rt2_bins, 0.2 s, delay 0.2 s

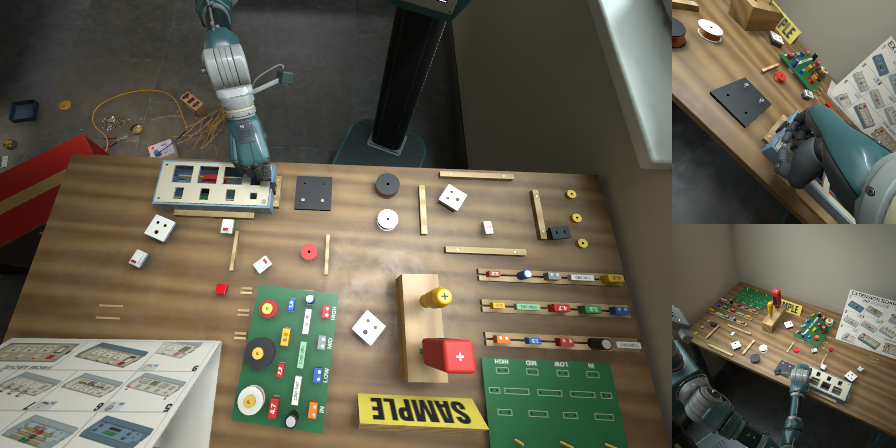R 517 -176 36, 4 5 -100, 81 58 7, 1, tips 17 34 106, 18 56 108, 7 43 72, -10 40 64, -21 39 58. Base. Camera 776 104 667, -30 -12 -95, -39 92 1

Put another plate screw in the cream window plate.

0 128 128 128 128 128 128 231 128 127 129 127 131 128 128 128 128 128 128 128 128 128 128 128 128 128
